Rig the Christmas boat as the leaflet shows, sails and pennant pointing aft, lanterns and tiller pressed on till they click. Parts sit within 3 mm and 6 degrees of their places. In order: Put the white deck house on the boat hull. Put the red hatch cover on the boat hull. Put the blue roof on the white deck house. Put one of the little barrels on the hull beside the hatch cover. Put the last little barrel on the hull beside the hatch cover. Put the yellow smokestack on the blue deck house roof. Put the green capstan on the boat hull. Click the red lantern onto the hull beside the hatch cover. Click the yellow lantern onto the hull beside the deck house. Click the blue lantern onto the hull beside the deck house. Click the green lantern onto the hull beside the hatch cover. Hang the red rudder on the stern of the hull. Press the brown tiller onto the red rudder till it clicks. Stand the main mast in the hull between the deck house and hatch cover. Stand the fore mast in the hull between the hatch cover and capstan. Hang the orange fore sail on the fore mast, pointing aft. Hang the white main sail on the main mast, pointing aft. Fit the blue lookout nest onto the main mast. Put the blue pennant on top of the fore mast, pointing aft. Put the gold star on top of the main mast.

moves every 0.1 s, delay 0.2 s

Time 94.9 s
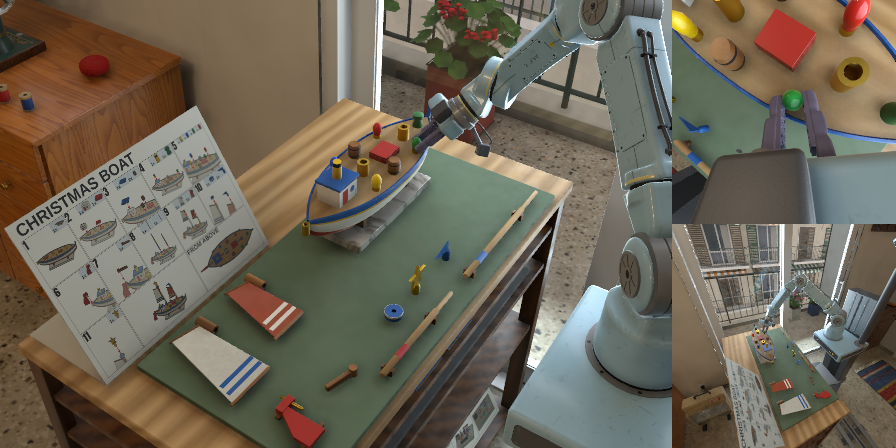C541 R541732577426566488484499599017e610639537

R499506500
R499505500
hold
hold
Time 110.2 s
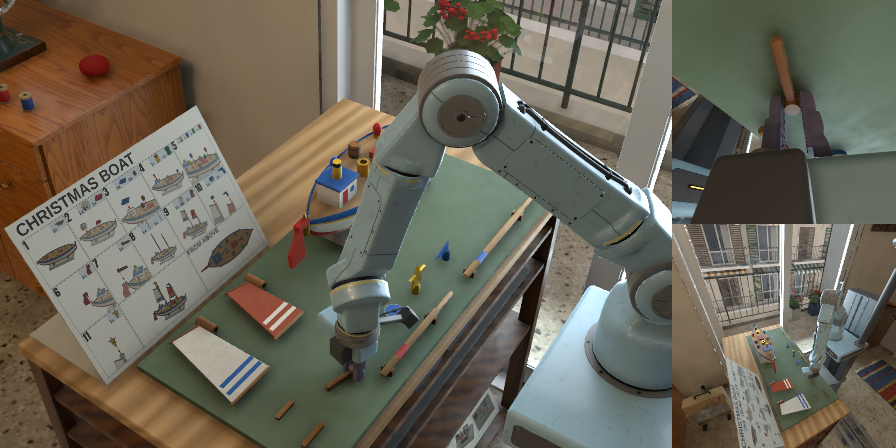C541 R510761459500600499437501578015e540634465

R499489501500503500500
R498479502500507500500
R497474507500514500500
R495474514500521500500
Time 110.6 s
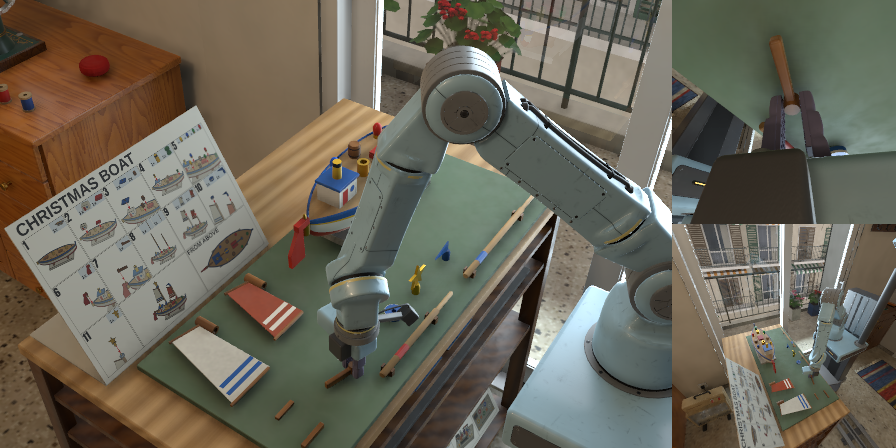C541 R510758459500600499440501580015e541633466

R492478522500526501500
R491482526500529501500
R490486528500531500500
R490487527500532500500
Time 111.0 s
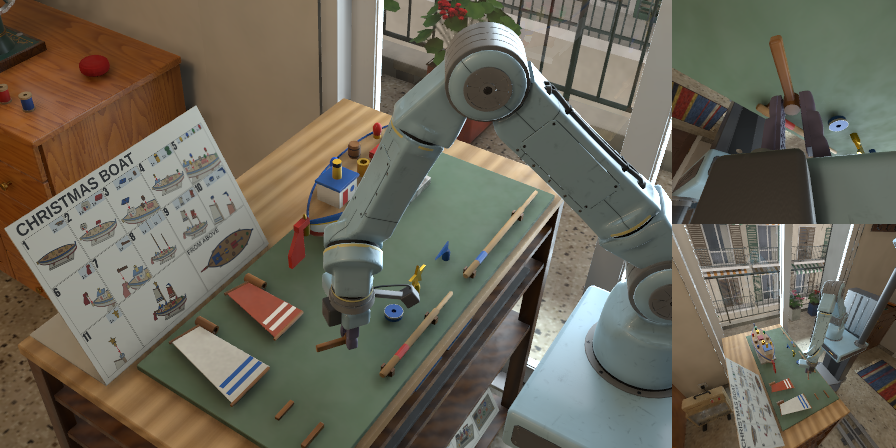C541 R507748466499600500470500595015e548626468

R490488526500532500500
R491488526500532500500
R491489525500532501500
R491489524500532501500
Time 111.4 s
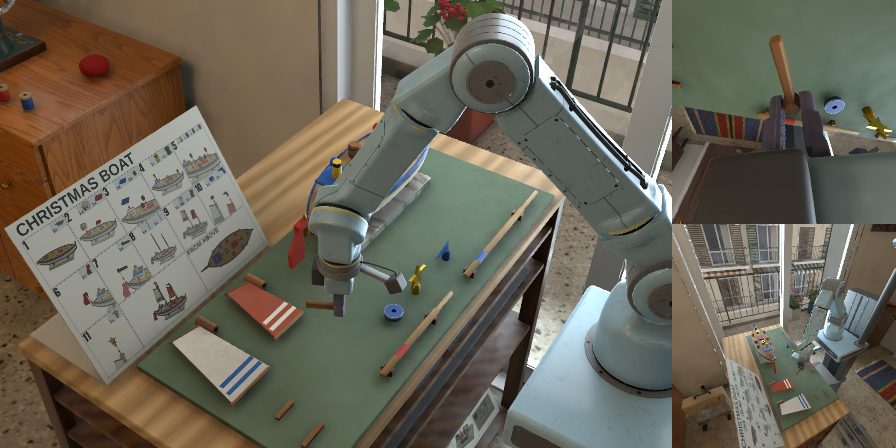C541 R503742478499600500518500598015e550624470

R491489524501532500500
R492489524501532500500
R492489523500532500500
R491489523500532500500
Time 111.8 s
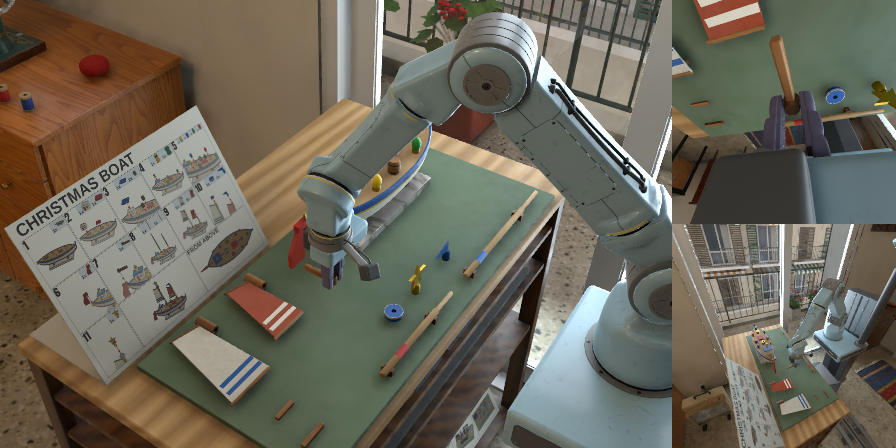C541 R499737489499600501563500577015e550624470

R491489524501532500500
R491489525501532501500
R491488525500532501500
R491488525500531500500
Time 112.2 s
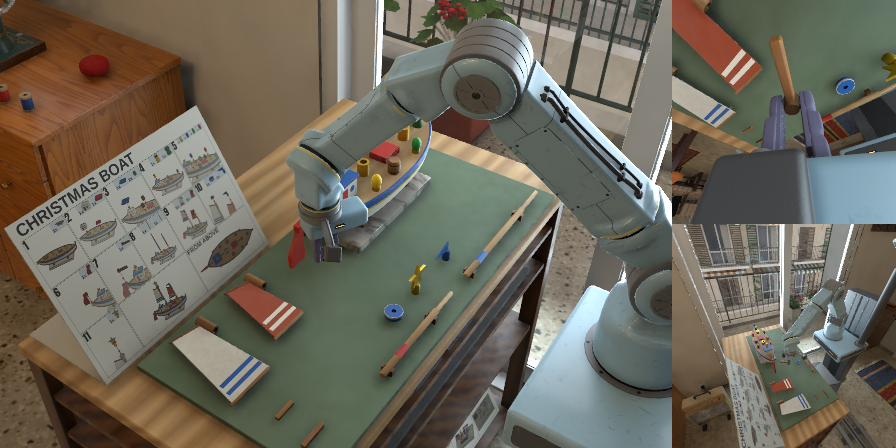C541 R495732499499600503593500538015e548626469

R491488526501532500500
R491488527501531500500
R491488527500529500500
R490488528500528500500
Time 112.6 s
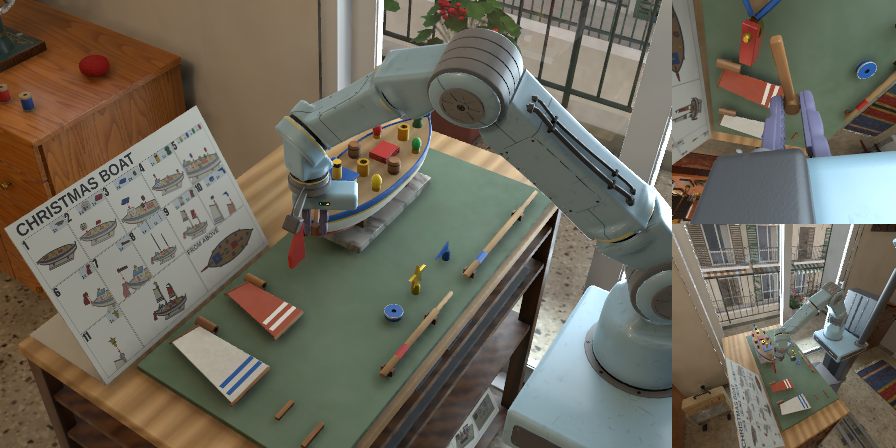C541 R491727510500600503599500489015e545629469

R491495525500525500500
R493503521501520500500
R496512514501514500500
R498515506500510500500
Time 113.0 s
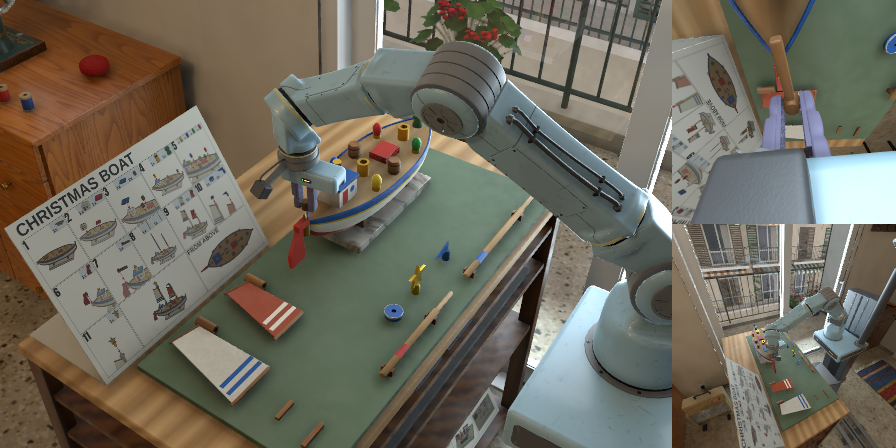C541 R487723522502600503587499451015e541635472

R499510501
hold
hold
R500500500500500500500
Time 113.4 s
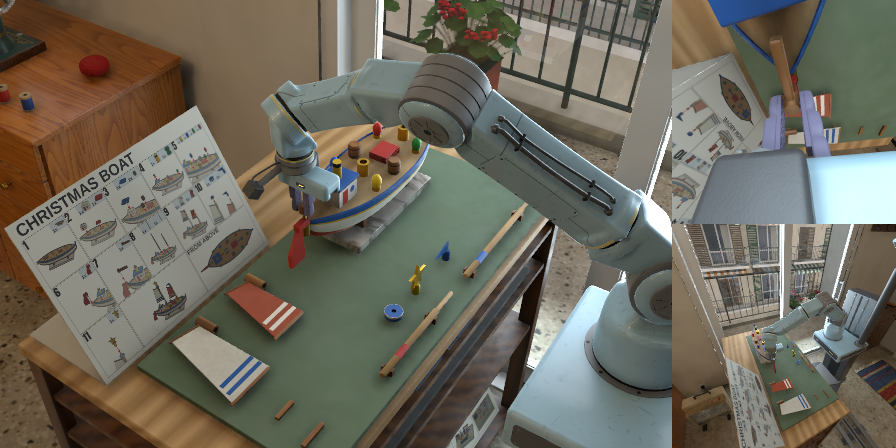C541 R486728524503600503580499441015e537640473

R500501500
R501502500500500501500
R501503500
R501503501500500501500
R501504500
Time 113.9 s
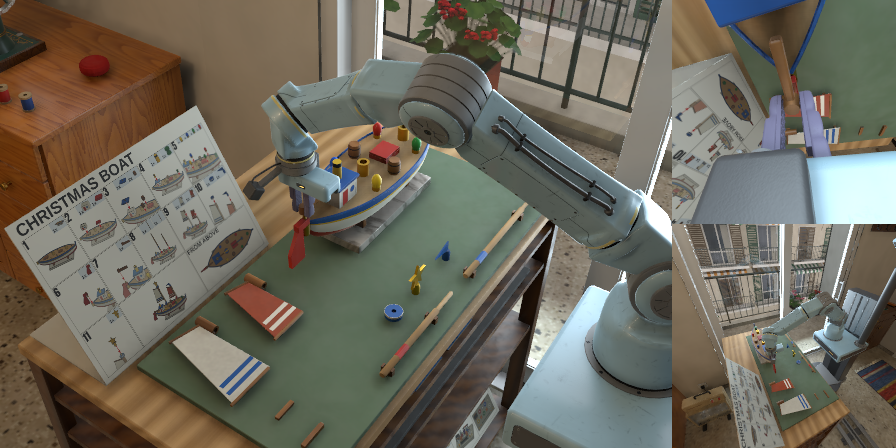C541 R486728524502600503580500441015e538640473

R500505500
R500505500
R500505500
R501505500
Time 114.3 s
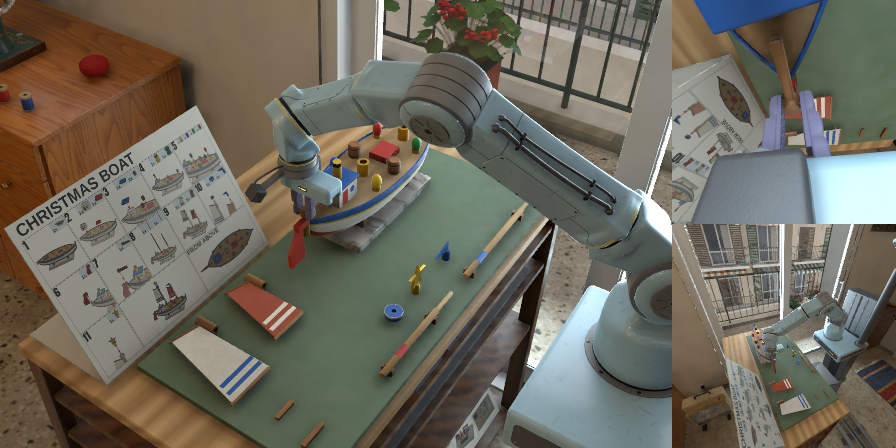C541 R486730524501600503581501441015e537640474

R500505500
R500505500
R500507500
R500509500
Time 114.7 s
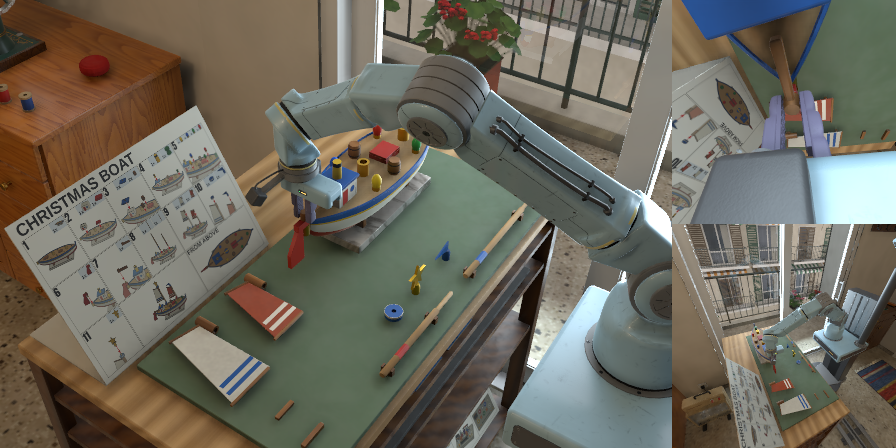C541 R486732525501600503580501441015e537641474

hold
hold
R500505500
R500503500
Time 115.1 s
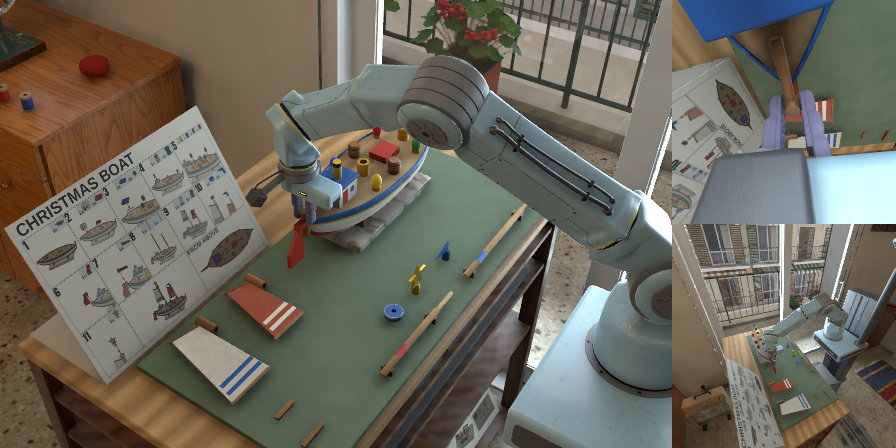C541 R486732525501600503580501441015e537641474

R500502500
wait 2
R499501500500500500510
R499500500500500500508
R498500501
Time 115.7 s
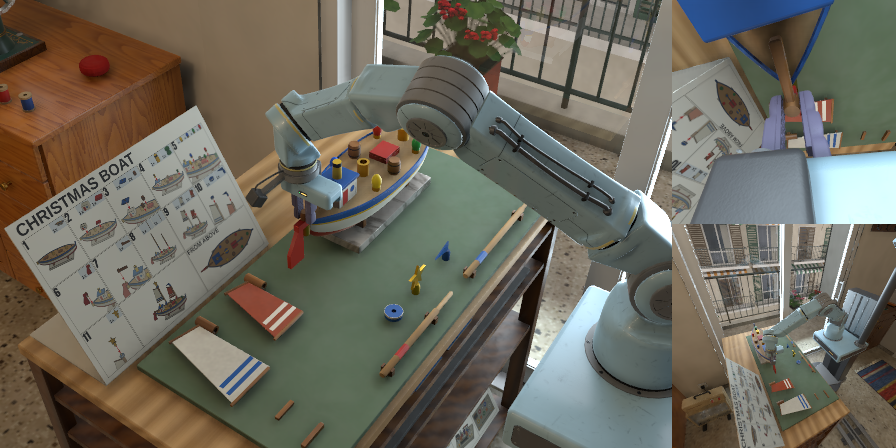C541 R486732525501600503580501441015e537641474

R498497501
R499486501
R502475501
R512473501499500501500
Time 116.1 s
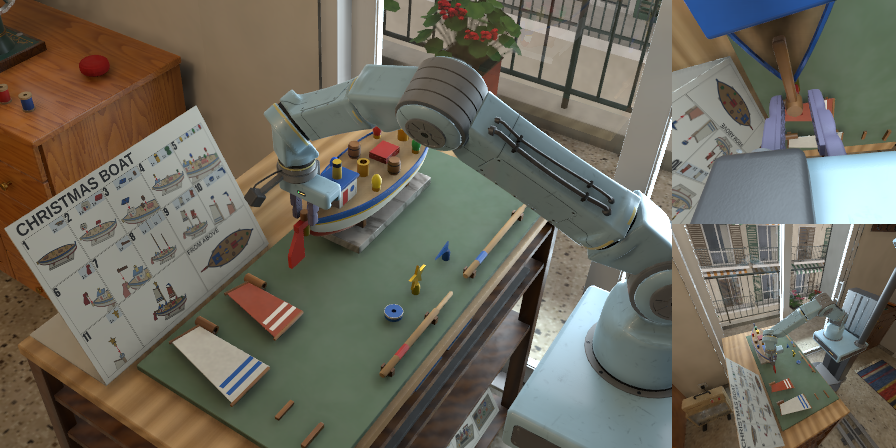C541 R486732525501600503580501441023e537642474

R523480501497500502500
R538496502496500503500
R551510503495499503497
R559517504494499504500
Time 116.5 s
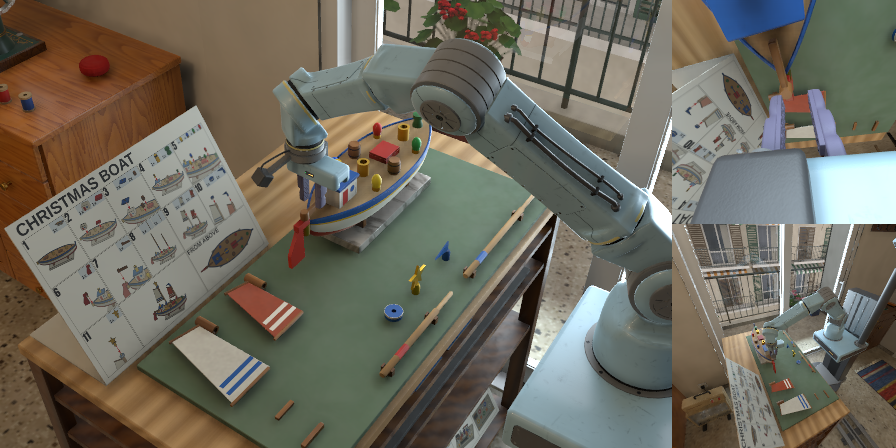C541 R491722525500600501580501441023e542634474

R561518504493500504500
R562519503493500504500
R563519503493500505500
R562518503492500505500
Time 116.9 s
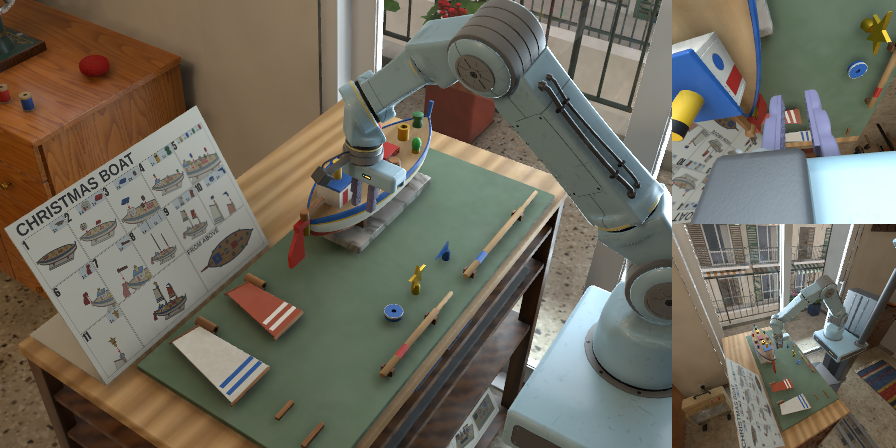C541 R515728527494600492581501441020e554624481

R562519503492499505500
R562519504493499504500
R562519504494500504500
R554521503494500504500
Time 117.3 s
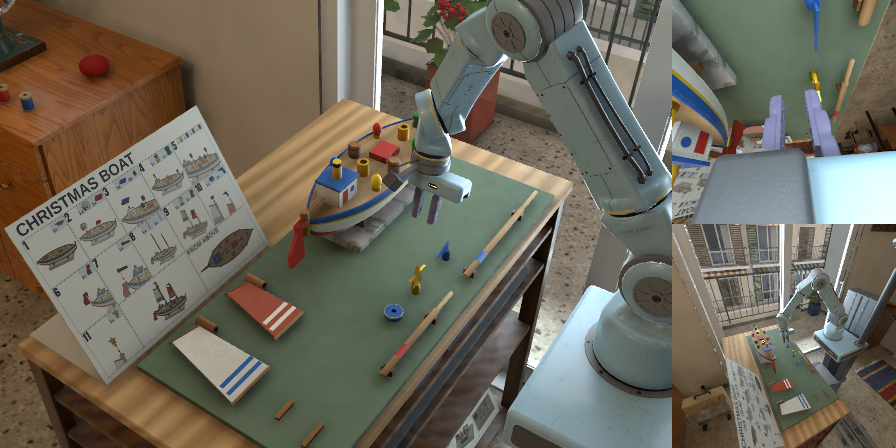C541 R542736528486597481581500442020e568620495

R543523502495499503500
R527525501
R511524500498500500500
R503516500
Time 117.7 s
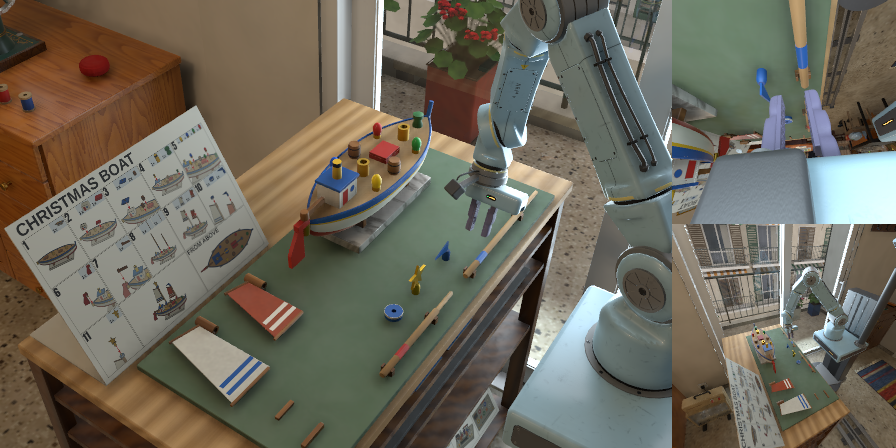C541 R566746530481594473582500442020e581623511

hold
R500500500
hold
hold
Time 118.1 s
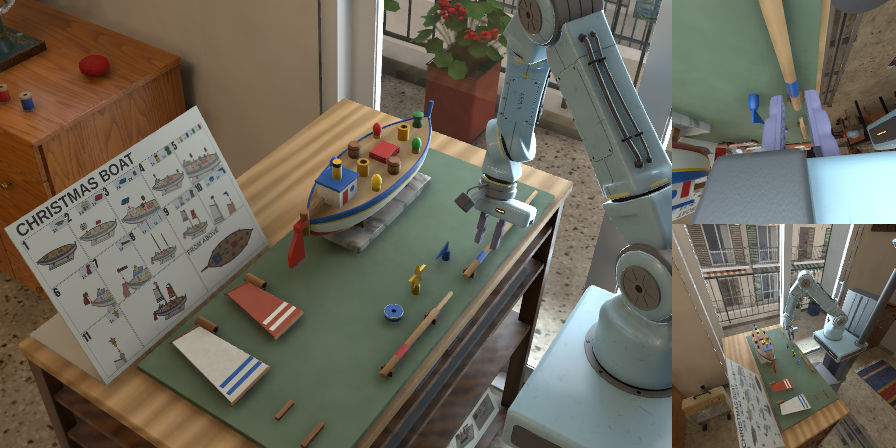C541 R569752530481594471582499442020e582628517

hold
R501506500
R501512500501501500500
R501514500
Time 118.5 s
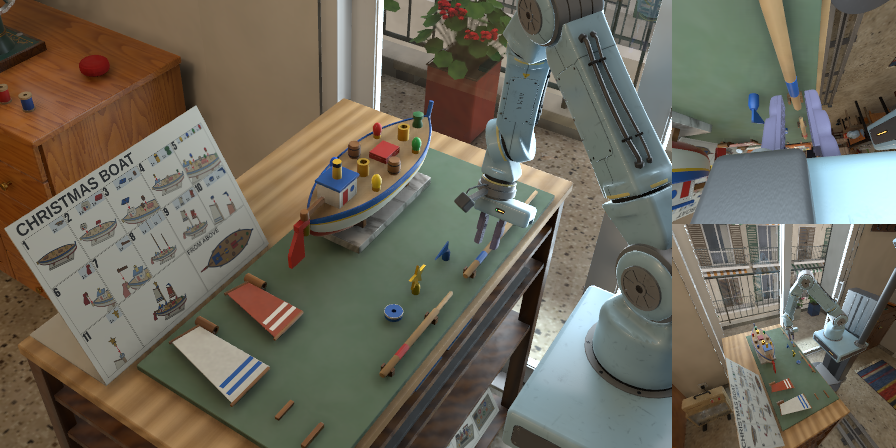C541 R569752530481594471582499442020e581628517

R501513499
R501511499
R501507499
hold
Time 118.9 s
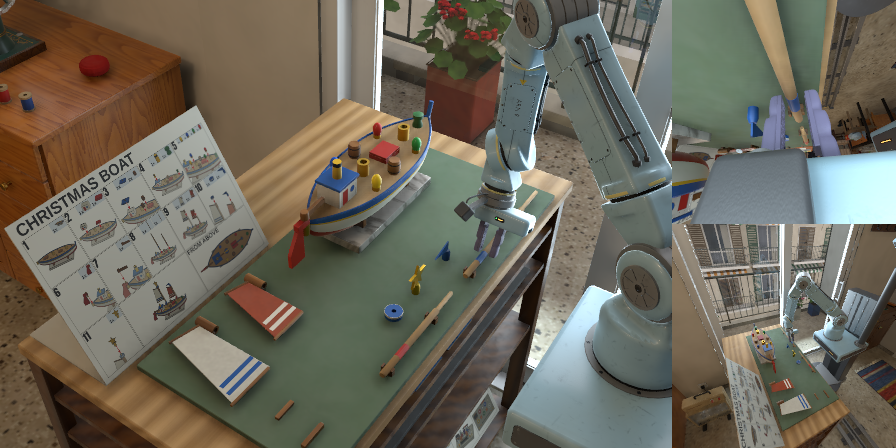C541 R569758530480594472581500441020e581631521

hold
R500500500500500500480
hold
hold
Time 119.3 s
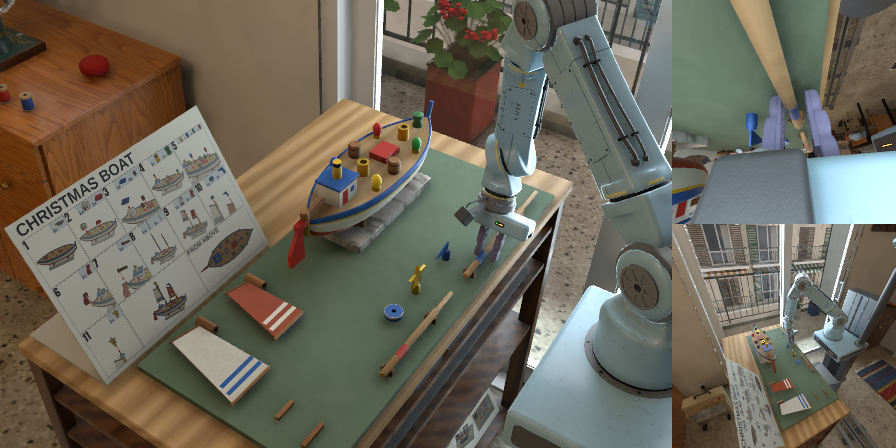C541 R569760530480594472581500441020e582633523

hold
hold
hold
R500487501
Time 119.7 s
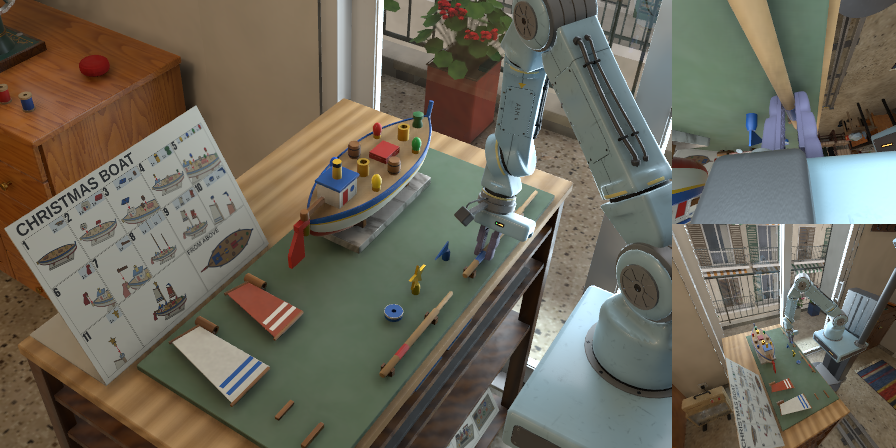C541 R569760530480594472581500441010e582633523

R499472501501499500500
R496461501507495500500
R492457504515490499500
R483459508522486499500
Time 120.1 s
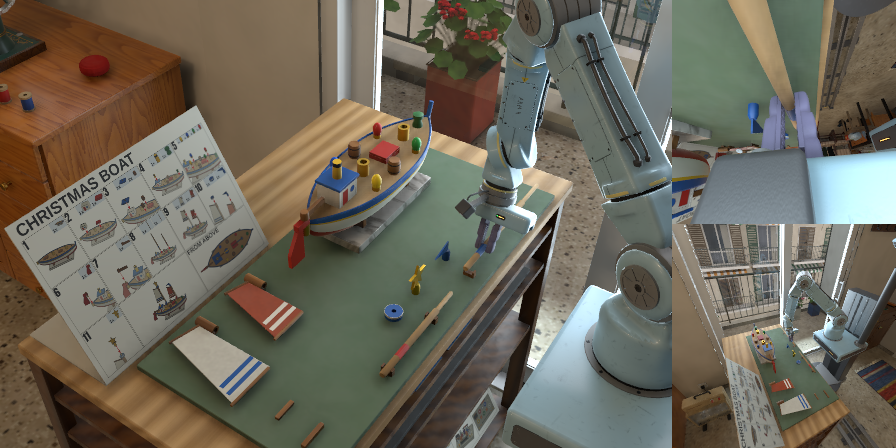C541 R569754530480594473581500442010e582628518

R474466510526483500500
R469472514527482500500
R469476516527483499500
R468477518527484499500
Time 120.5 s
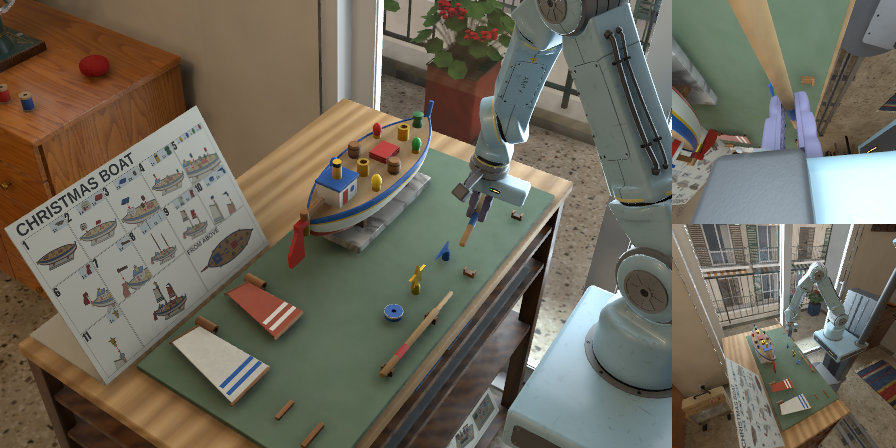C541 R562737533484599499591515462010e583614498

R469478518526486499500
R469477519526487499500
R469477518526488500500
R469478518526488500500e491501492
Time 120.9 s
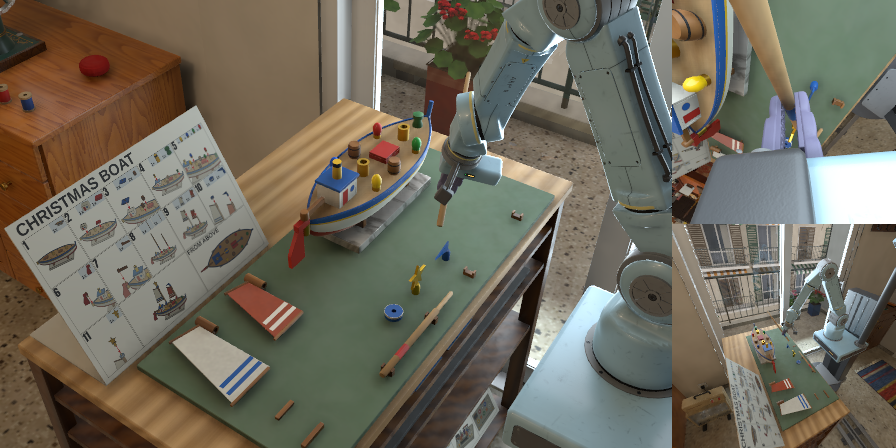C541 R549726540481592533597523493010e580610487

R469478519526489499500e488503495
R468478518525491500500e485506496
R468478519525491500500
R467478521524492500500
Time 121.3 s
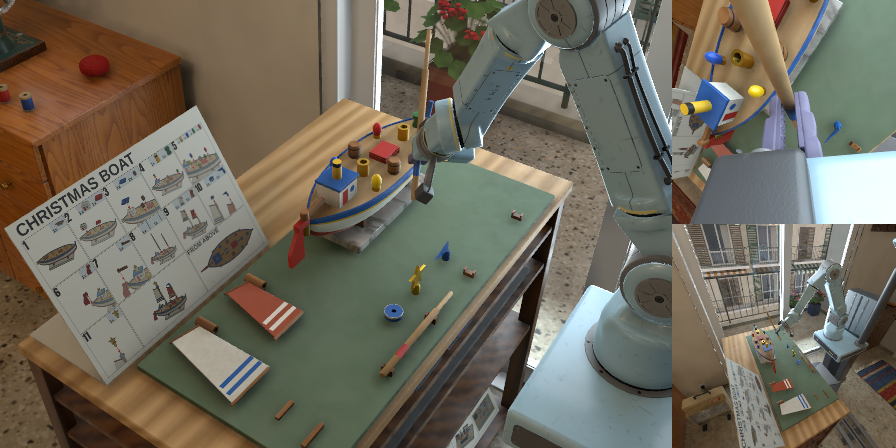C541 R535716548472574561596520520010e576610482

R466479522523494501500
R469485521520495501500
R474495519516496500500
R484508513511497499500
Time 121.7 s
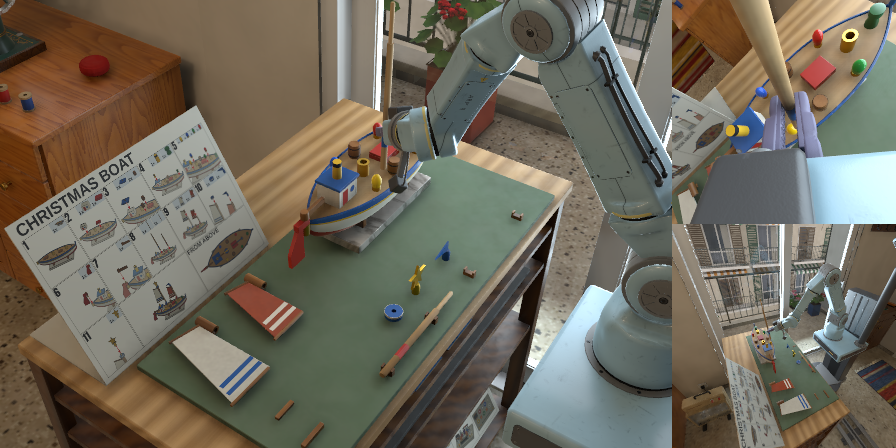C541 R520706557463548580593510536010e568614481

R493516506506498498500
R499513502
hold
hold
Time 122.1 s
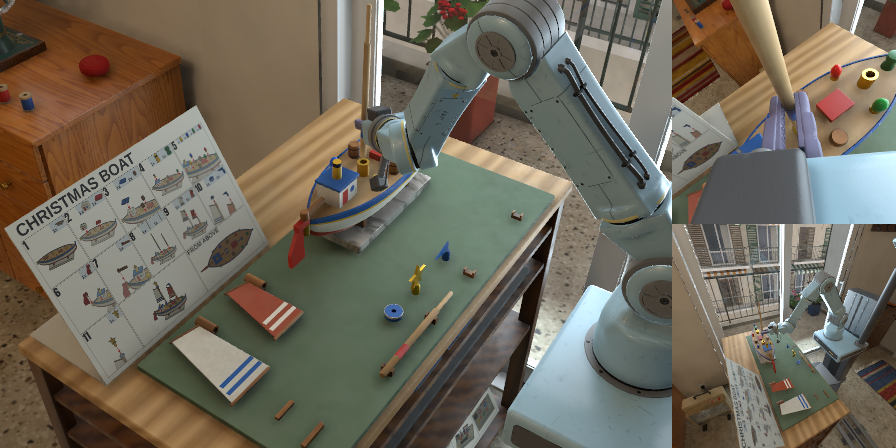C541 R513708562460534585591502542010e559622484

hold
R500501500500501499500
R500502499
R500503499500501499500
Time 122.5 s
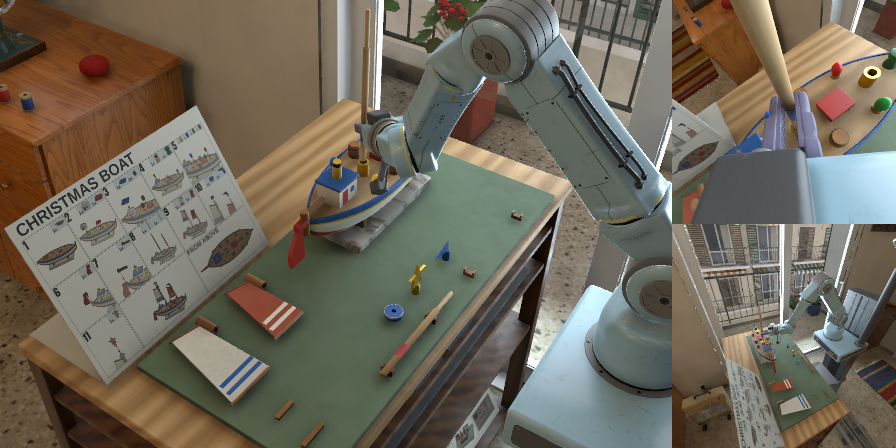C541 R513709563460534585591501542010e558622484

R501505500
R500505500
R500505500
R500506500
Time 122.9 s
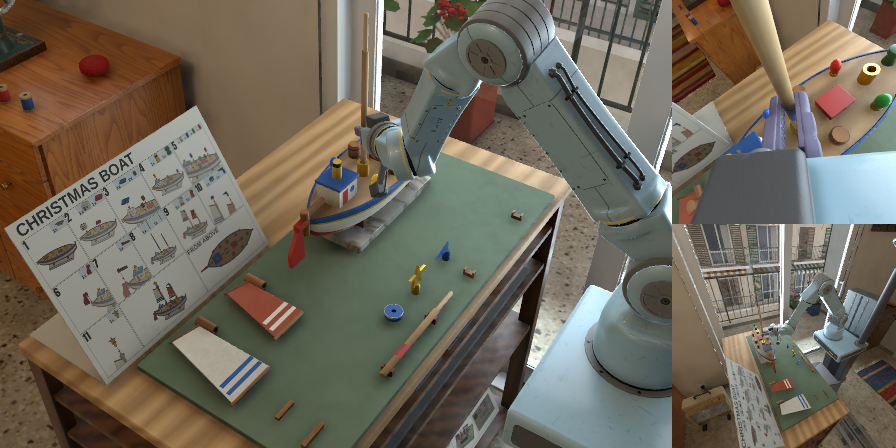C541 R513711562461535586591500541010e556623484

R500506500
R500505500
R500505500
R500506500
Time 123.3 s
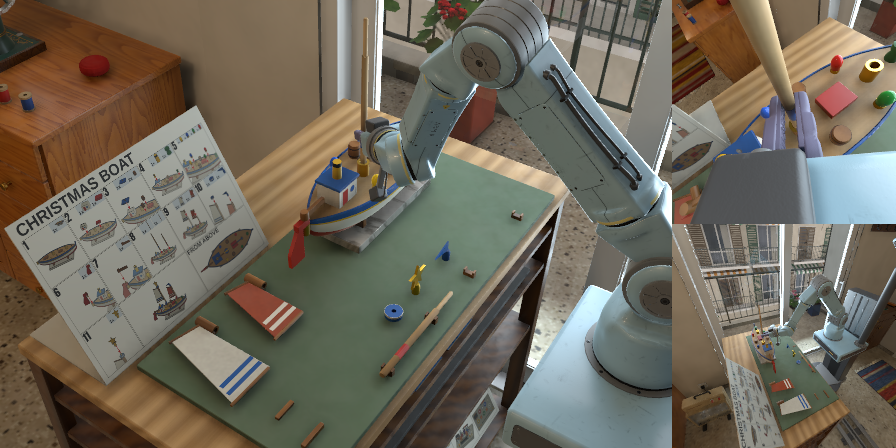C541 R513713562462535586591500541010e555625485

R500505500
R500505500
R500505500
R500506500
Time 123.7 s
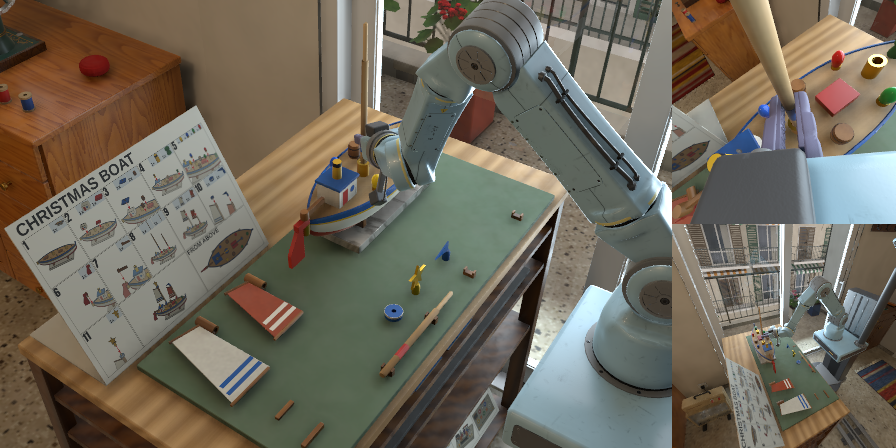C541 R513716562461535586591500541010e554626486

R500505499
R500504500
R500500500
hold
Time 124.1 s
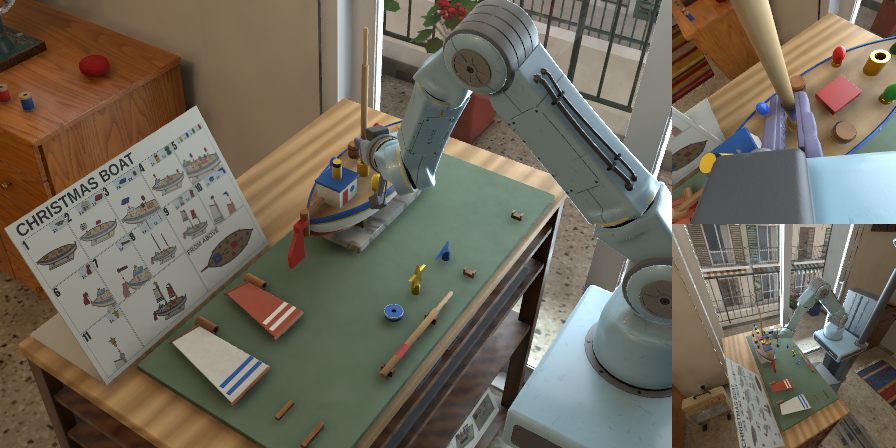C541 R513718562461534586591500541010e552628487

hold
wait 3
R499500500500500500510
R498500500
R497500500
